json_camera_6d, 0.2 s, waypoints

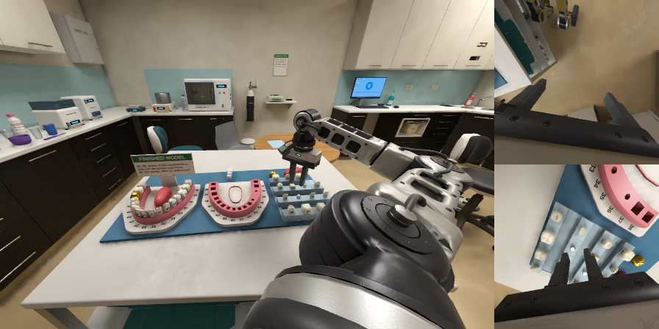R 175 55 579, 0 88 47, -74 -32 60, 28. L -444 119 -125, 0 88 47, -53 40 -75, 110. Base. Head -58 28. Camera 1287, 0 -88 -47
{"right": {"position": [0.175, 0.055, 0.579], "rotation": [-0.677, 0.342, -0.651, -0.736, -0.318, 0.598], "gripper": 0.028}, "left": {"position": [-0.444, 0.119, -0.125], "rotation": [0.850, 0.247, -0.465, -0.527, 0.398, -0.751], "gripper": 0.110}, "base": [0.000, 0.000, 0.000], "head": [-1.014, 0.488]}

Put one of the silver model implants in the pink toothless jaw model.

{"right": {"position": [0.190, 0.064, 0.584], "rotation": [-0.683, 0.342, -0.645, -0.730, -0.318, 0.605], "gripper": 0.028}, "left": {"position": [-0.444, 0.119, -0.125], "rotation": [0.850, 0.247, -0.466, -0.527, 0.398, -0.751], "gripper": 0.110}, "base": [-0.001, 0.000, 0.000], "head": [-1.013, 0.488]}
